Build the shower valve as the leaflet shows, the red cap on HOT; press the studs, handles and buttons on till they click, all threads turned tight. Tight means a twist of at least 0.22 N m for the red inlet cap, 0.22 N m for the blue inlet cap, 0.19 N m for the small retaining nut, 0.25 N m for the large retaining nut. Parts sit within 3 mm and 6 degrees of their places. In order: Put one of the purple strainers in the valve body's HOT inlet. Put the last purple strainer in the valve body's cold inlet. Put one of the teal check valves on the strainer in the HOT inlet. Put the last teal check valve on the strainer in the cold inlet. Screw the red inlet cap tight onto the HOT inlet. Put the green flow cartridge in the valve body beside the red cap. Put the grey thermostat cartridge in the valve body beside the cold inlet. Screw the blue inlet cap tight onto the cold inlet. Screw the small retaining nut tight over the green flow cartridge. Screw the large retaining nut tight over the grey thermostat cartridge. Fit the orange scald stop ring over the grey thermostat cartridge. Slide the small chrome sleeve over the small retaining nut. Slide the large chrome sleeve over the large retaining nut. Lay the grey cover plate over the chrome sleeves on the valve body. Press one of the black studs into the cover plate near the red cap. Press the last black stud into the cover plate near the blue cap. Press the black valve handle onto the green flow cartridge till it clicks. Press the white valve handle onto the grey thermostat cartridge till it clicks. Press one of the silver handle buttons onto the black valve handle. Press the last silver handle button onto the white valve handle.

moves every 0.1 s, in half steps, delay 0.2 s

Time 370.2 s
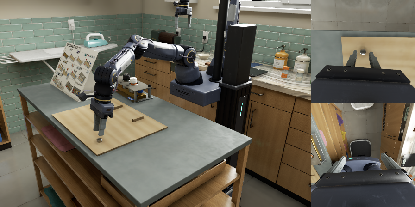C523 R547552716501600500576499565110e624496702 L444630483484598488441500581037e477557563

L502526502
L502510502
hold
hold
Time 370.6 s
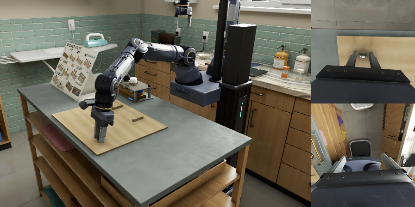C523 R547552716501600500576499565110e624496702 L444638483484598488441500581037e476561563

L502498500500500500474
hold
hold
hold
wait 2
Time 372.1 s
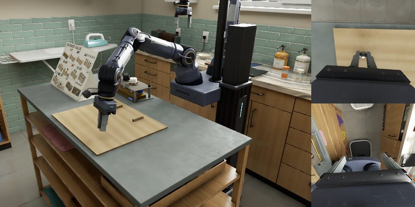C523 R547552716501600500576499565110e624496702 L445629495483598488441500581021e473550572

L527472631
L527474631
L527474631e546420589
L527474629e555426584
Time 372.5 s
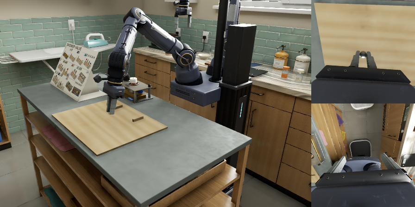C523 R547552716501600500576499565110e624496702 L450623519483598488441500581021e474529594

L525474630e571424571
L524476616
L522478604
L519480598
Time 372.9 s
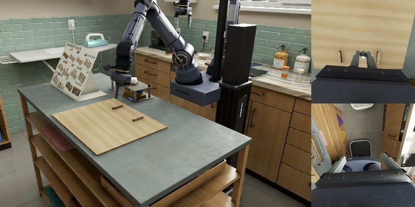C523 R547552717501600500576499565110e624496702 L456617550483598488441500581021e487512611

L518482594
L518482592
L520478602
L522476614
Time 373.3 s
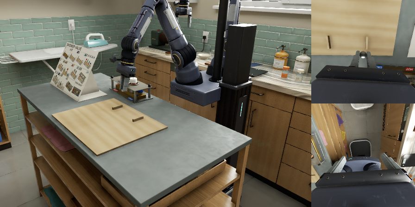C523 R547552716501600500576499565110e624496702 L460614571484598488441500581021e501503623

L524474626
L525474630
L524478626
L524486616
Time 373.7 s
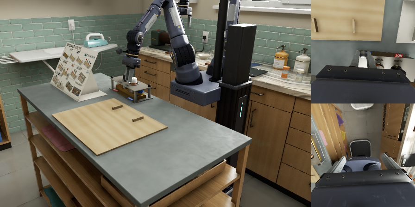C523 R547552717501600500576499565110e624496702 L464608596483598487441500581021e513503646

L520500590502500500500
L511516553
L503518520e498510513
L499510504e495506505
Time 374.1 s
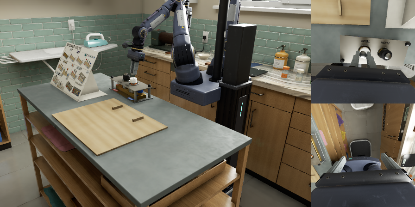C523 R547552717500600500576500565110e624496702 L468607618483598487441500581021e531510666

L500502500
hold
hold
hold
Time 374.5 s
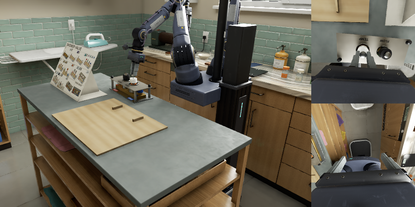C523 R547552717501600500576500565110e624496702 L468609620484598488441500581021e531511667

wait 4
L501500496
hold
hold
hold
L502502500
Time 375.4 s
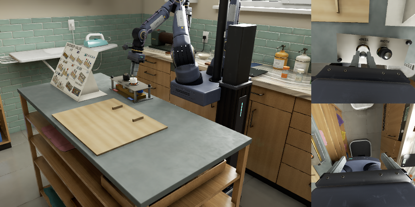C523 R547552717500600500576500565110e624496702 L468609619484598488441500581021e531511667

L502506498
L502508498
L500510500
L500510500
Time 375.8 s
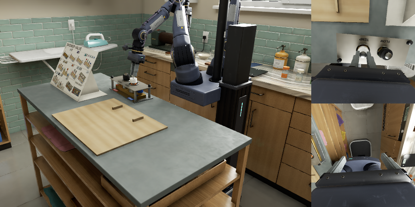C523 R547552717500600500576500565110e624496702 L468610619484598488441500581021e530511667

L502510498
L504510497
L502510498
L504512497
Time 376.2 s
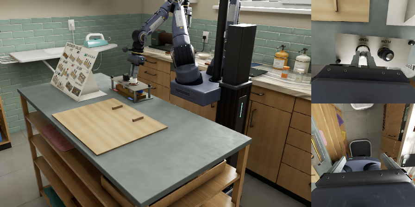C523 R547552717500600500576500565110e624496702 L468612619483598488441500581021e529511667

L504516497
L500500498500500500500
L502498498
hold
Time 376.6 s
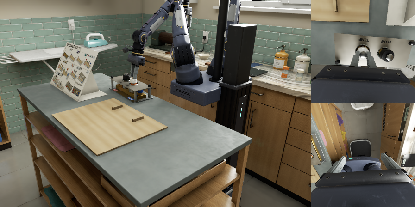C523 R547553717500600500576500565110e624496702 L468613619483598488441500581021e528510666

L502496498500500500500
hold
hold
L504494497
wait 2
L502498500
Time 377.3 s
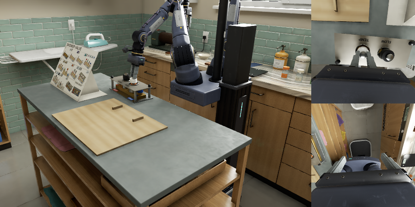C523 R547552717501600500576499565110e624496702 L468613619483598488441500581021e528510666

hold
hold
hold
L502498498500500500510
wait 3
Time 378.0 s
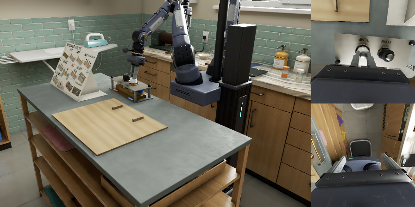C523 R547552717500600500576500565110e624496702 L468613619483598488441500581021e528511666

L502498500500500500520
L505486505502500498500
L508470511505500493525
L517448529506500489500
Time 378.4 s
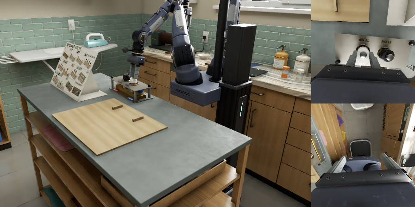C523 R547552717500600500576500565110e624496702 L468613619483598488441500581045e528511666

L525430550510500488500
L529420564510500486500
L532422567509500484500
L525440552510500486500
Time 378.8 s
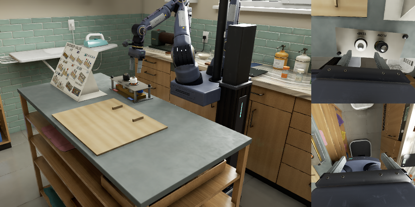C523 R547553717501600500576499565110e624496702 L471602626490599493441500581070e537511668

L518460535508500488500
L509482517505500493500
L503492506
Le497504505
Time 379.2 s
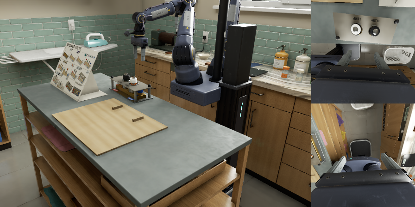C523 R547552717501600500576500565110e624496702 L476589637499600499441501581070e546511668

hold
hold
hold
hold
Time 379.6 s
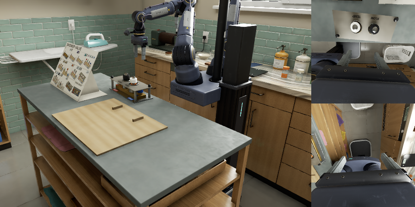C523 R547553717500600500576500565110e624496702 L477588638500600499441501581070e546512669

hold
hold
hold
hold
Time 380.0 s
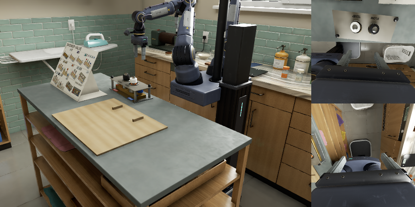C523 R547552717500600500576500565110e624496702 L477588638500600500441501581070e546512669

hold
hold
hold
hold
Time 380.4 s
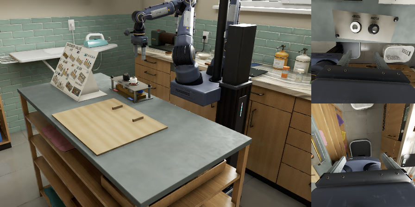C523 R547552717500600500576500565110e624496702 L477588638500600500441501581070e546512669

done
